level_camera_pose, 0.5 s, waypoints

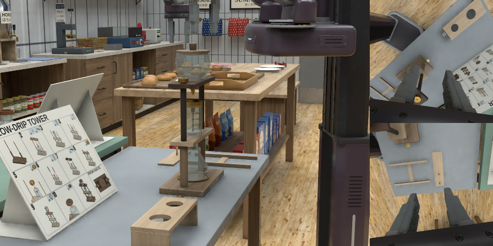R -19 80 2074, 0 100 0, -97 0 22, 44. L 49 31 1515, 0 100 0, -93 0 -37, 42. Base. Camera 527, 0 18 98, 100 1 0
R495520769500600500403500522044 L512508629500600500407500463042 B500500500

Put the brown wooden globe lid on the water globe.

done
